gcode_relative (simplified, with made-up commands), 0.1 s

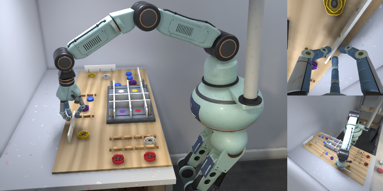R 635 118 63, 0 -5 -100, 100 -2 0, 23, tips 0 -19 147, 17 10 147, -17 10 147. Base. Camera 448 1194 685, -9 -89 -45, -99 11 0

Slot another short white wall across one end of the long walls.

G91 G1 X-0.1 Y0.0 Z-5.1 A0.0 B0.0 C0.0 S12.6
M100 (thumb) 0.0 1.0 0.0
